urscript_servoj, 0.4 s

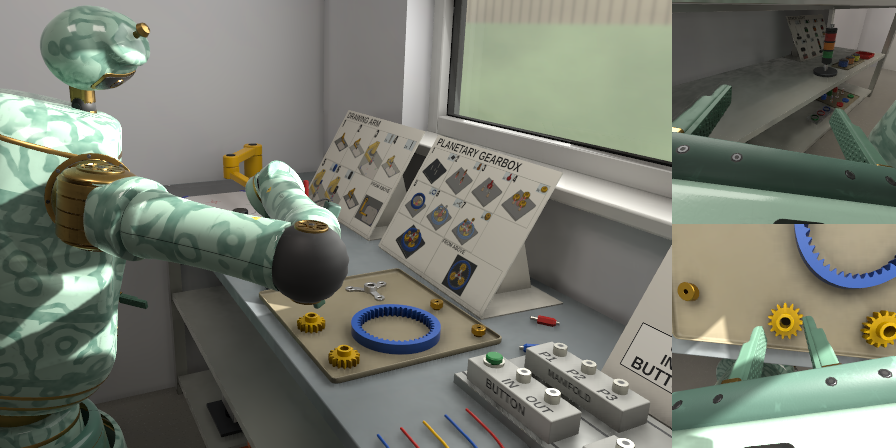R joints 100 58 -84 139 -143 103 34, 457 -197 827, 31 7 -95, 25 -97 0, 41. L joints -33 20 20 88 164 -89 59, 232 310 607, 69 -72 -7, -71 -66 -25, 110. Torso joints 163. Base. Camera 24 -1100 1276, 45 84 -30, 88 -47 1
servoj([1.7366, 1.0133, -1.4721, 2.4209, -2.4918, 1.7918, 0.5974]) # right
rq_move(159) # right
servoj([-0.5759, 0.3431, 0.3433, 1.5367, 2.8581, -1.5552, 1.0271]) # left
rq_move(0) # left
set_torso([0.163])
set_base([0.000, 0.000, 0.0000])

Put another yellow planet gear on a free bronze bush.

servoj([1.6627, 1.0015, -1.5109, 2.3921, -2.5677, 1.7335, 0.6204]) # right
set_base([0.000, 0.000, 0.0004])
